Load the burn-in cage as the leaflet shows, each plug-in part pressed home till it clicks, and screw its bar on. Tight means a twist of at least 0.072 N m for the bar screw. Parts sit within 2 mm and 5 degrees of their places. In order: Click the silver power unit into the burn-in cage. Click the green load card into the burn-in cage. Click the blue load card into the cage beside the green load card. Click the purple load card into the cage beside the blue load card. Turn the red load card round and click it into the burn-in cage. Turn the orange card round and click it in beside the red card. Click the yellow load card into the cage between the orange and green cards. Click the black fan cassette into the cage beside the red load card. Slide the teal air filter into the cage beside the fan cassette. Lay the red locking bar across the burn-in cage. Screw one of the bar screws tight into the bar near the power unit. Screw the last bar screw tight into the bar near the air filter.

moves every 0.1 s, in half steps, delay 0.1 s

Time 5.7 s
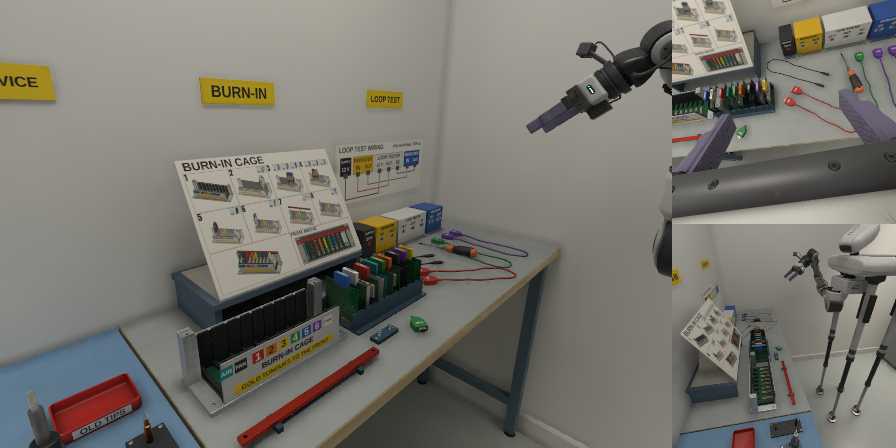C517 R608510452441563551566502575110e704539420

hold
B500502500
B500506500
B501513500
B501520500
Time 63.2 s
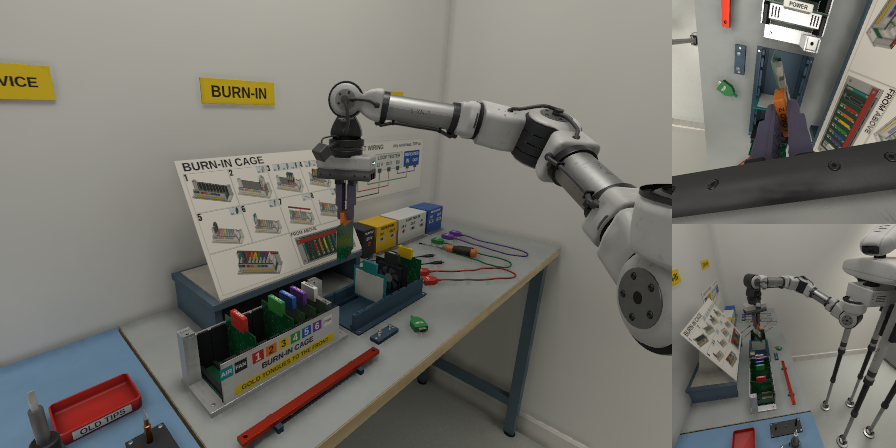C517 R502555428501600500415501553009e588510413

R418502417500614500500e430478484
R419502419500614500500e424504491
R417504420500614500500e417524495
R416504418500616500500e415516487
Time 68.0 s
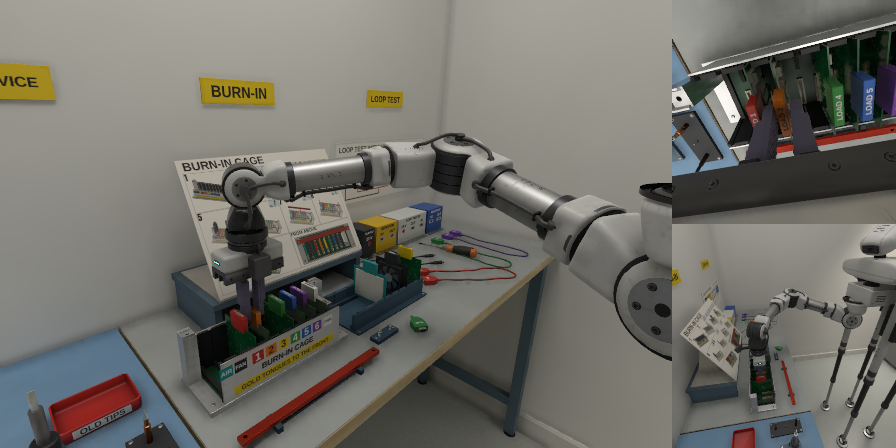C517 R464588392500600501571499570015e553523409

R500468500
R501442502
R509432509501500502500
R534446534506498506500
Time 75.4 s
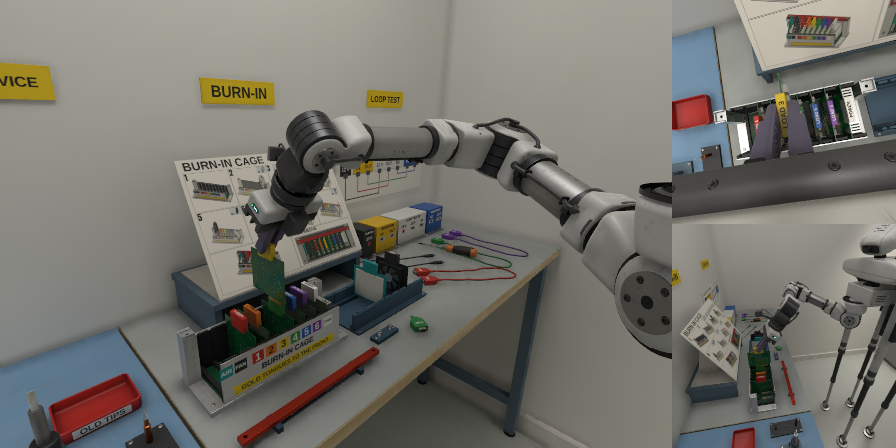C517 R468562397459580543571499570009e572519415

R500528500
hold
R501500502499500498500
hold
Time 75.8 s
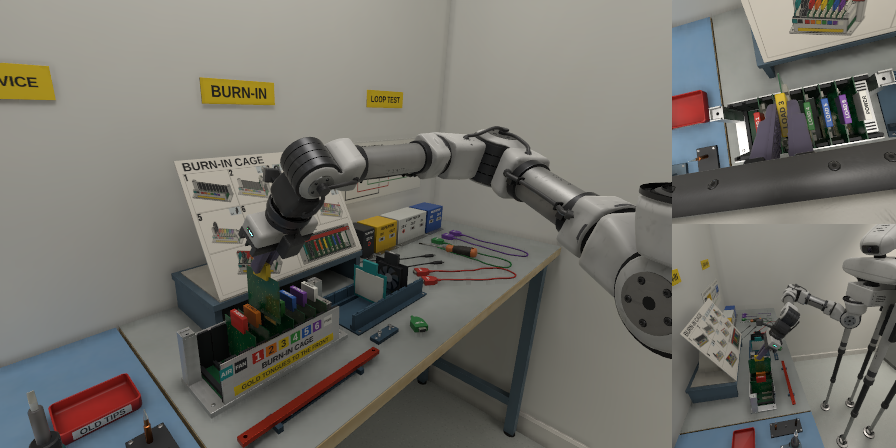C517 R468567397459581542571499571009e571521415

hold
R500508500
R503518501
R503532501
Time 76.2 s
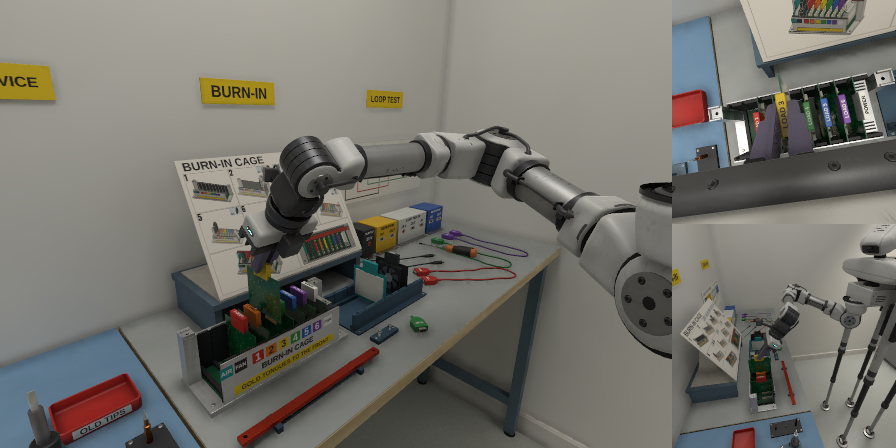C517 R468568397459581542571499571009e571521415

R501542502
R500558500
R500568500
R500564500
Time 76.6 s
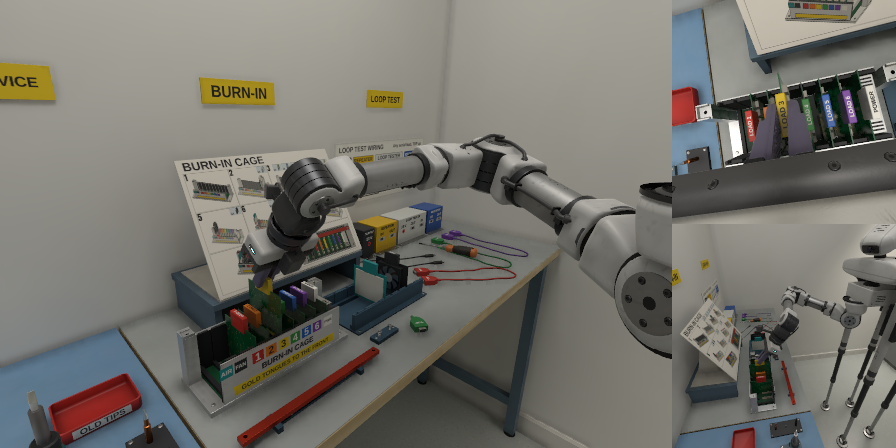C517 R468578397459581542571499571009e571527417

R500550500
R500536500
R500530500
R500526500
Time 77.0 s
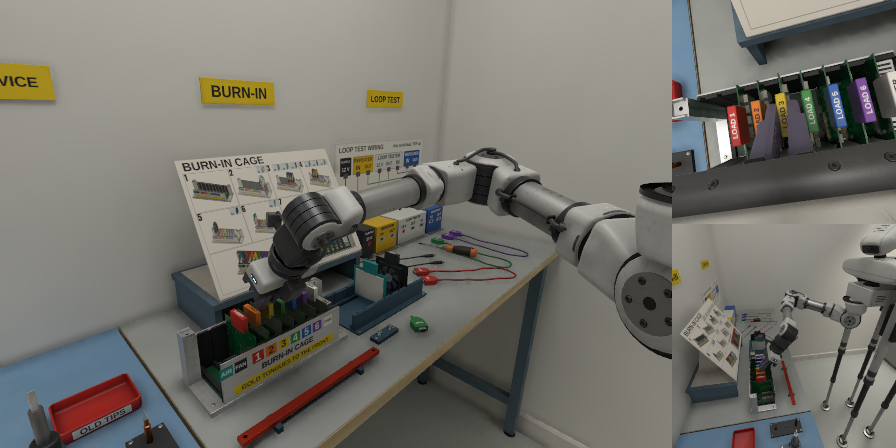C517 R468587397458580542571499571009e570531417

R501530502
R501532502
hold
hold
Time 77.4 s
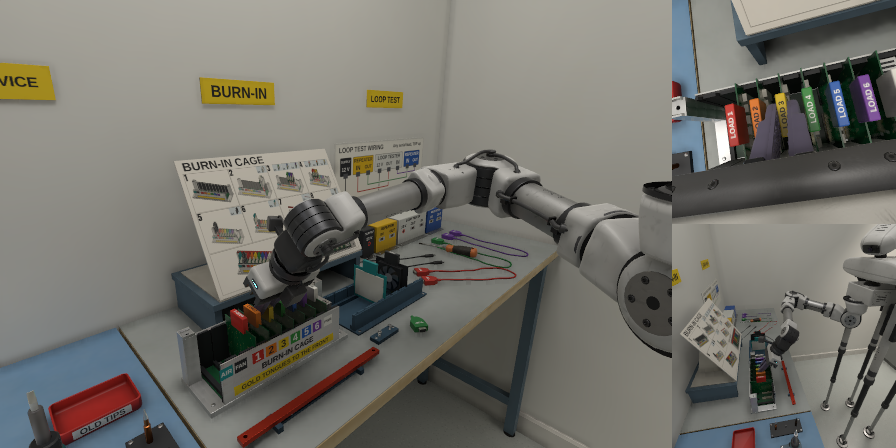C517 R468588397457579543571500571009e570531417

R501514502
R501500502
R501496502
hold
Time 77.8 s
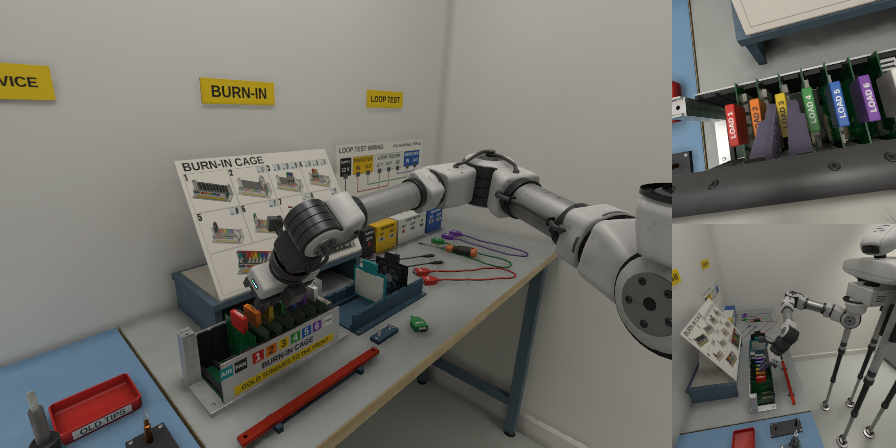C517 R468588397458580543571499571009e570531417

hold
R501496502499500498510
R501496502499500498506
hold
hold
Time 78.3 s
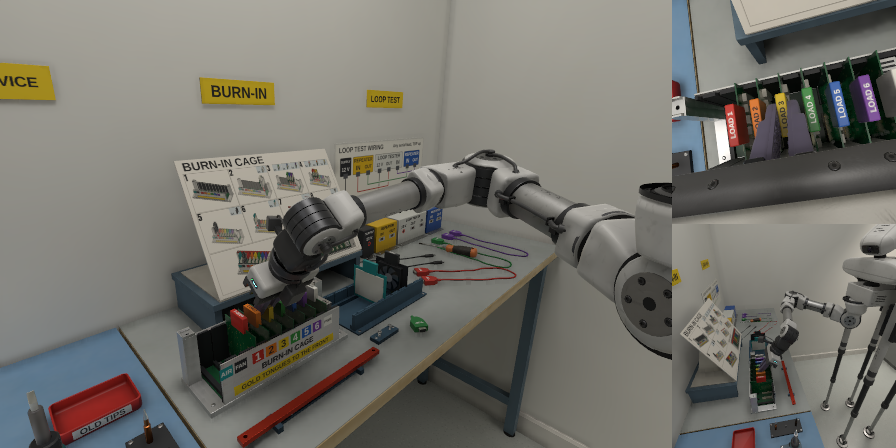C517 R468587397458580543571499571016e570531417

hold
hold
hold
hold
R500484500
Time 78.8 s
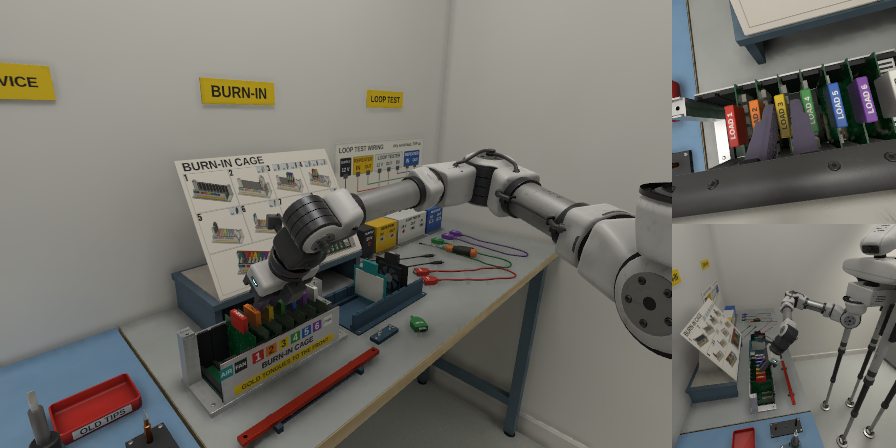C517 R468587397459581542571499571015e570530417

R500466500
R502442504
R510432510
R535446535
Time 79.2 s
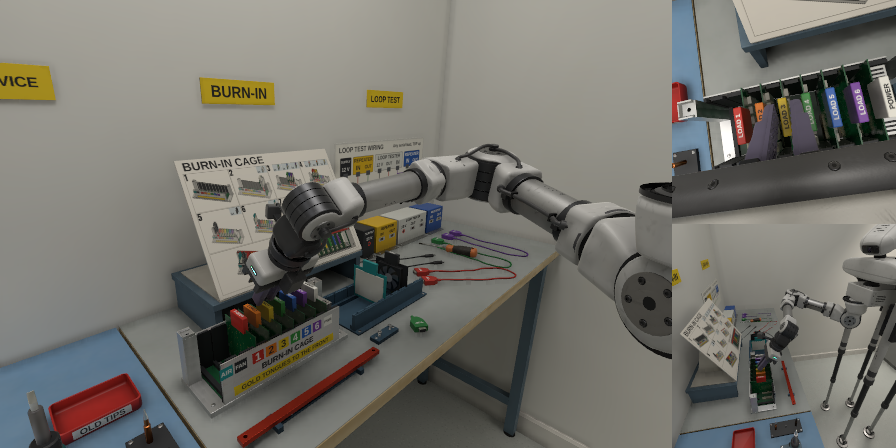C517 R468579397459581542571499571015e572526417

R563474561
R577496578
R580504579
R580506579
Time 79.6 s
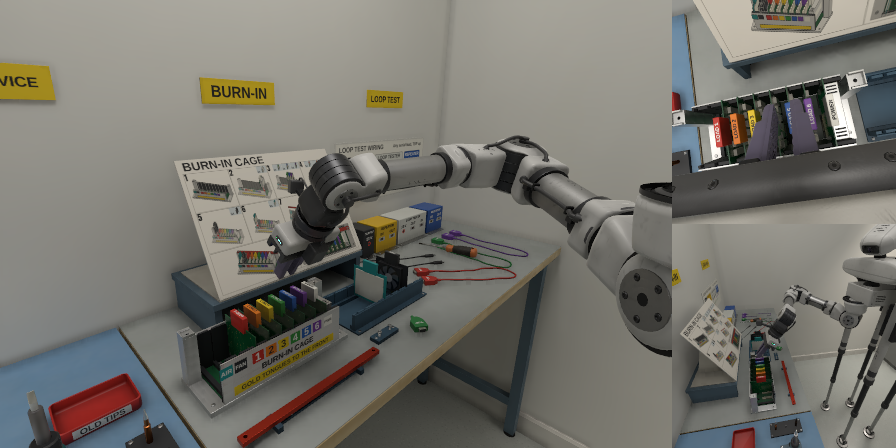C517 R483574412459581542571499571015e591526419

R580506579
R581506581
R580506579
R580506579
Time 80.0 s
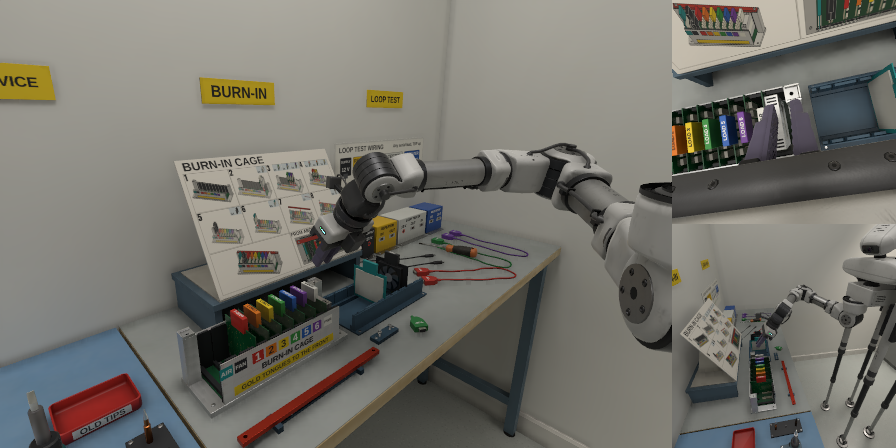C517 R499575428459581542571499571015e613530417

R580506579e584512474
R581506581e582512471
R581506581
R580506579
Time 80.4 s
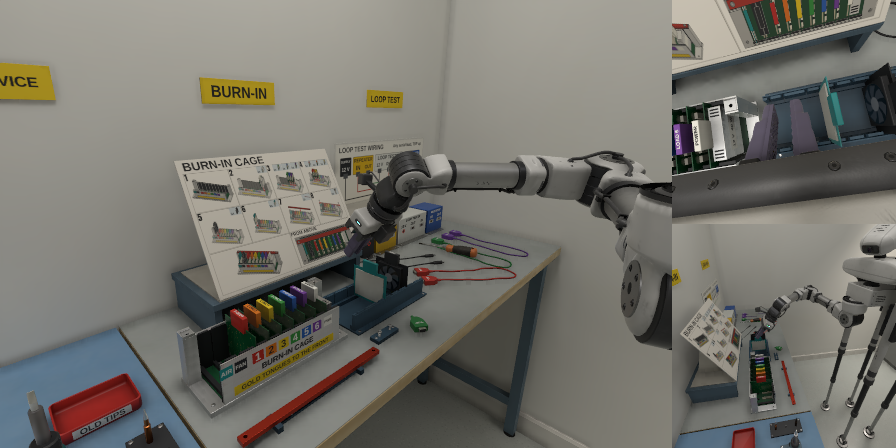C517 R513576442459581542571499571015e630533411

R580506579499500498500
R579508577
R572510572
R551518552
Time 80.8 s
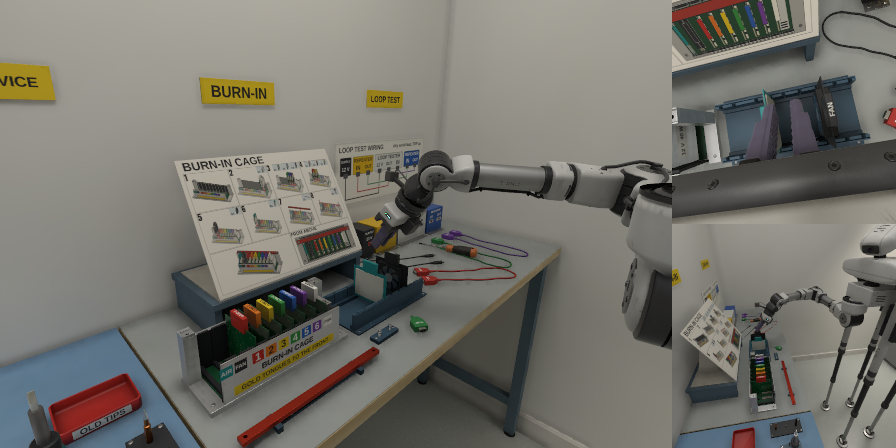C517 R531578459460582541571499571015e640536406

R527522528
R510516510
hold
hold
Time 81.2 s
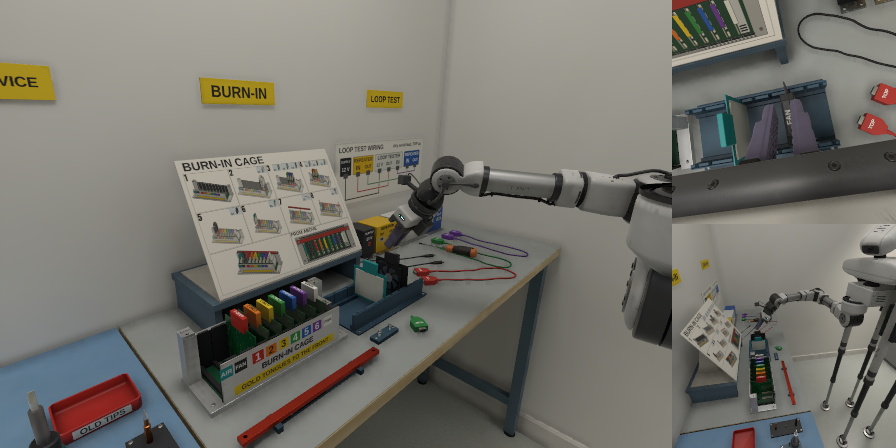C517 R535581463460582541571499571015e642539405

hold
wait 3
R499502498
hold
hold
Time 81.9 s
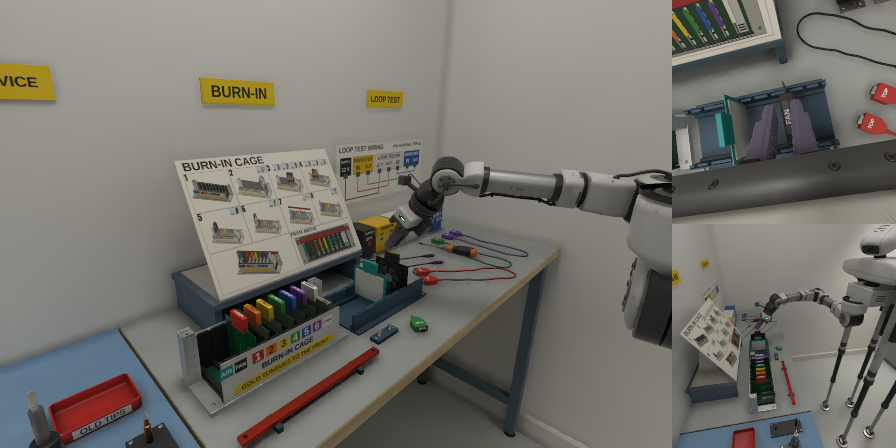C517 R535581463460582541571499571015e642539405

hold
R501508502
R503516501500502500500
R503528501
R502532499
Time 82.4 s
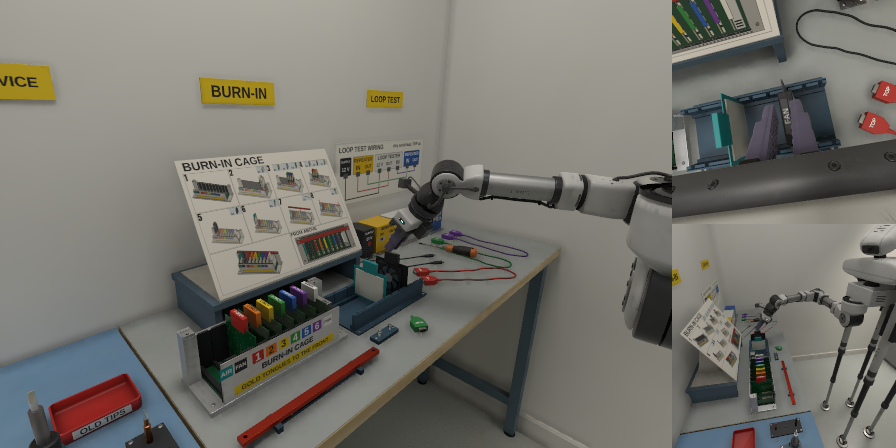C517 R535584463460582542571499570015e642540405

R500530500
R500522500
hold
hold
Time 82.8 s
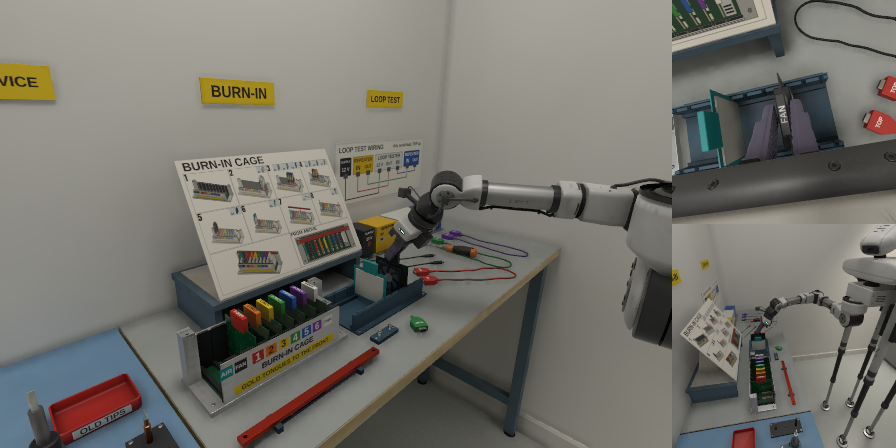C517 R535589463460582542571499570015e643543405

R500500500
R500500500500500500485
hold
hold
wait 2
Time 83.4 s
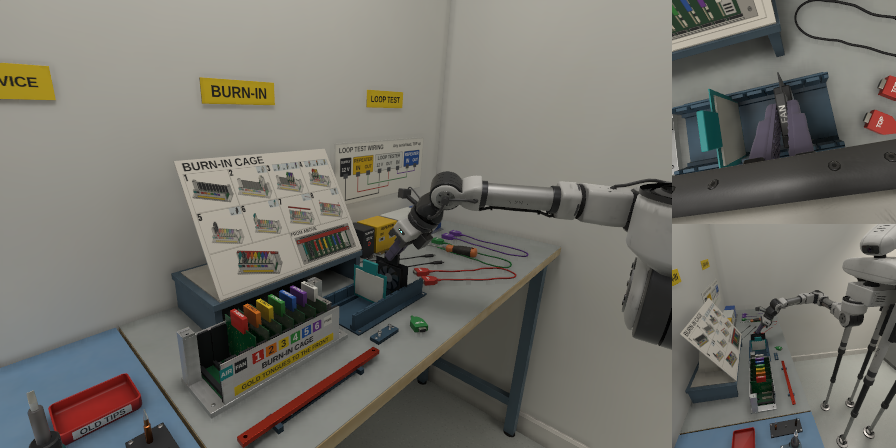C517 R535589463460582542571499570009e643543405

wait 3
R500484500
R500464500
R500432500
R499406498
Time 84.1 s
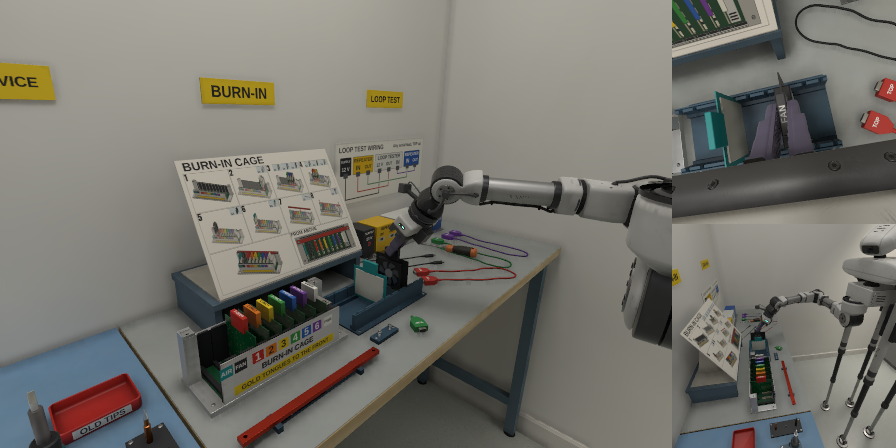C517 R535582463460582542571499570009e642539404

R499388498
R498386496
R488394486
R471410472
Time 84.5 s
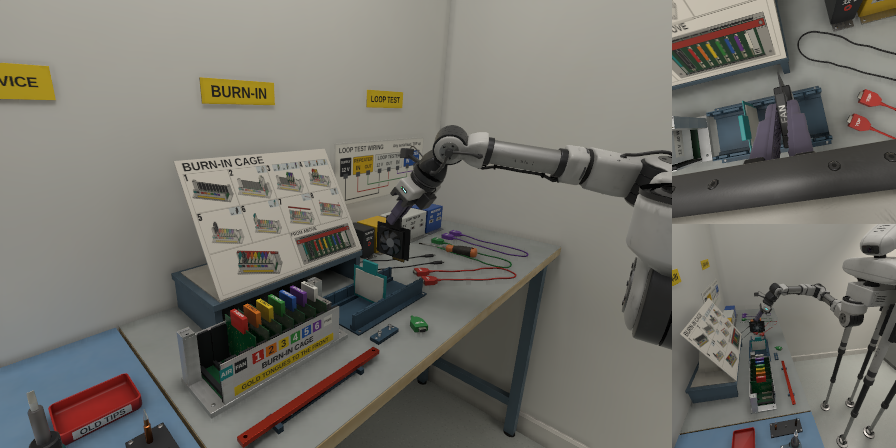C517 R534560462460582542571499570009e640528404

R447446449
R427482430
R419502419
R416504418
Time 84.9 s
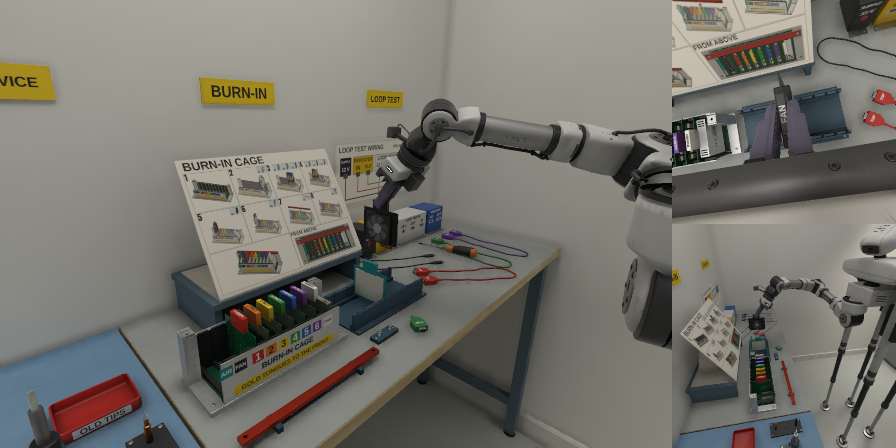C517 R519553447460582542571499570009e632520407

R417502420498498501500
R417502420
R419502419
R418502417e417488523
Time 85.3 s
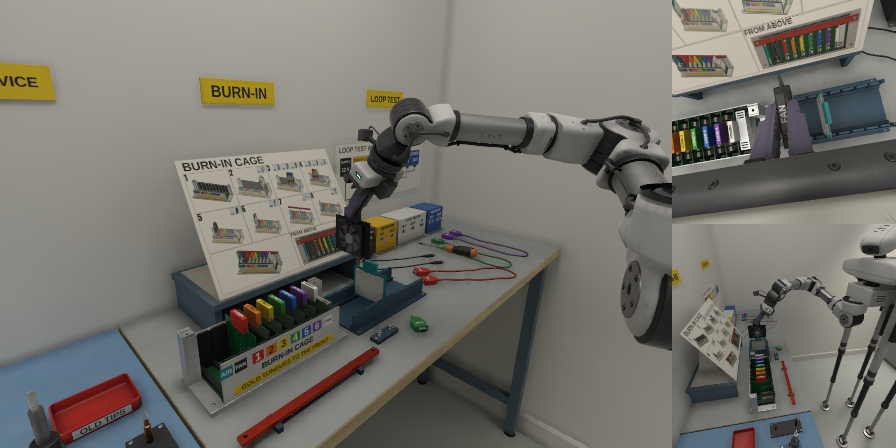C517 R505554433460582541571499570009e618515411

R418502417e407504526
R417502420e402504522
R417502420e399494512
R419502419e392510511
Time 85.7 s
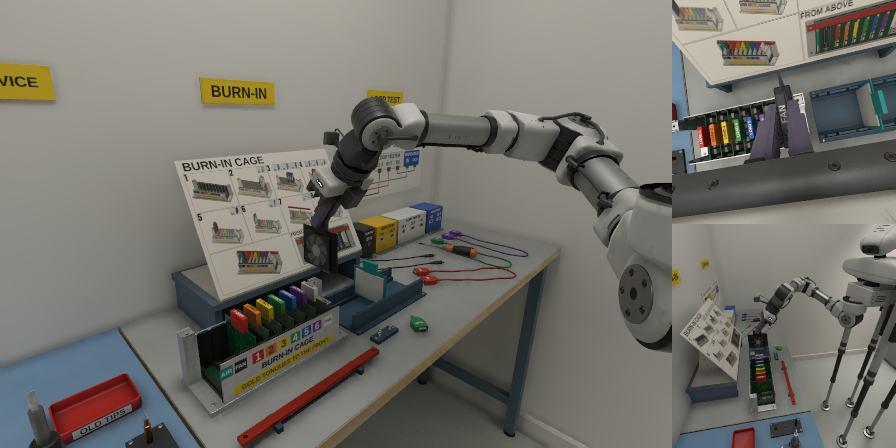C517 R488554417460582541571499570009e599514415

R418502417e389512506
R419504419e390502494
R419502419
R419502419
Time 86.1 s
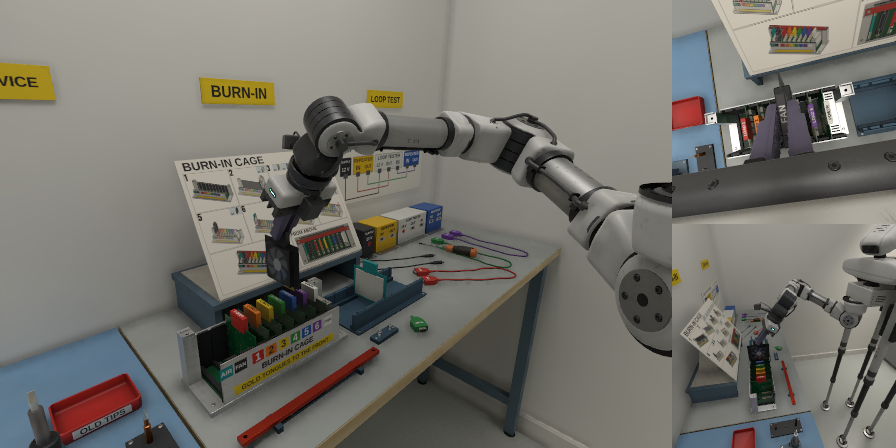C517 R471555400460582541571499570009e576515414

R417500420e390506474
R421506423e390528474
R436534437
R455558456
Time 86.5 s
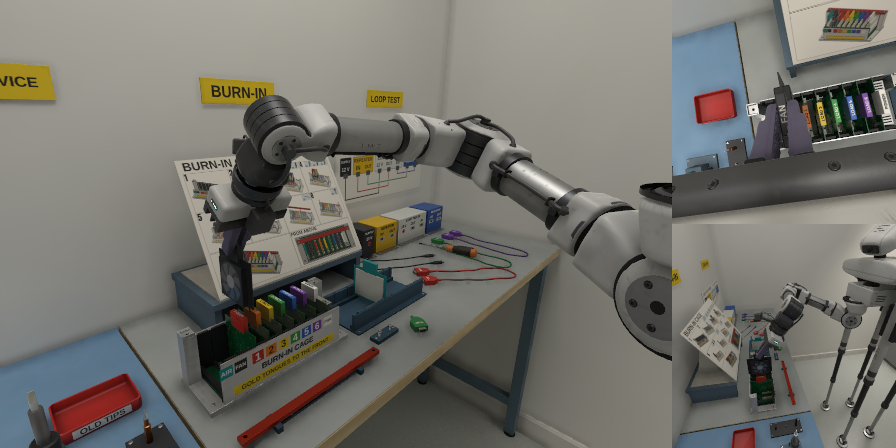C517 R456557385460581541571499570009e555518409

R479560478500500500500
R493546492
R500524500
R501508502
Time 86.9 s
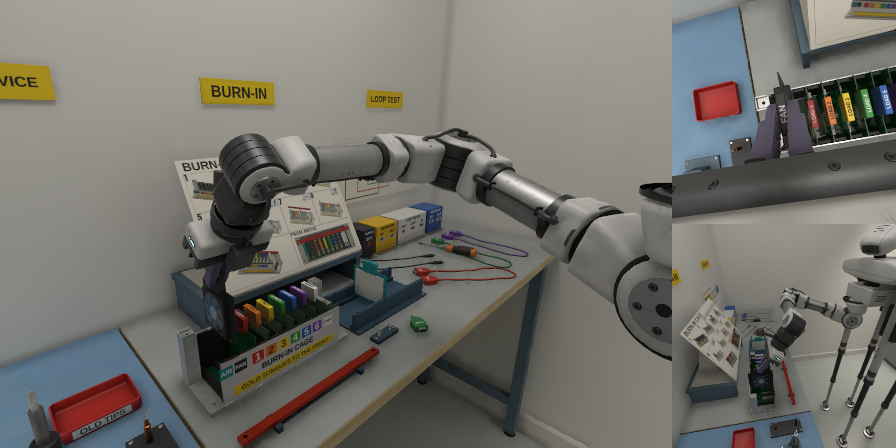C517 R453567382459581542571499571009e551522408

hold
hold
R501508502
R501518502
R501532502
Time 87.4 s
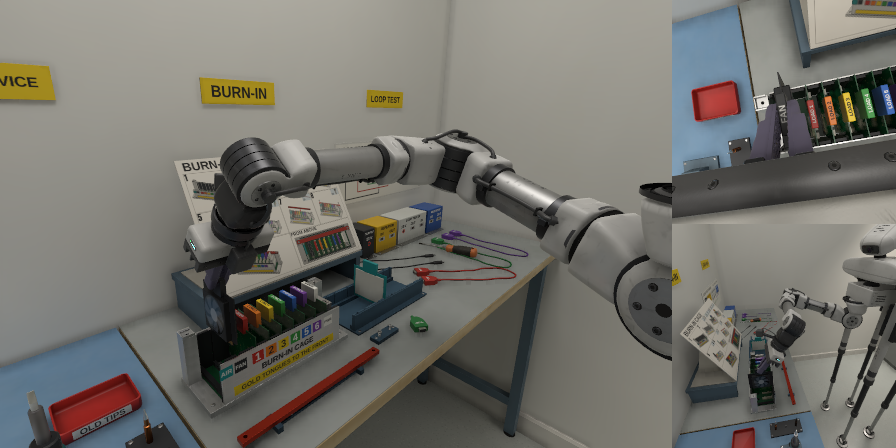C517 R453569382460581541571499571009e551523409

R500540500
R500556500
R500568500
R500566500
